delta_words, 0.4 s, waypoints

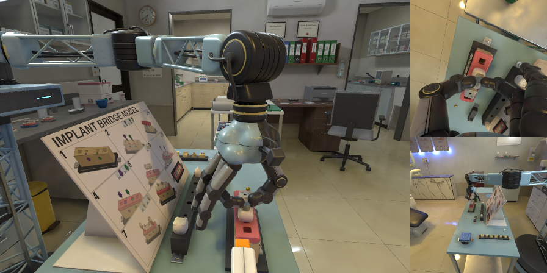R 79 260 381, 0 100 0, -98 0 -20, 7, tips 0 -17 157, 30 97 175, 0 14 159, -30 95 176. Camera 1224, 0 29 96, 100 1 0

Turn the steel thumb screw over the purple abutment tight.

R down 2 near 1 cw 32 close 7t500512494i500498501m500482488r500500500
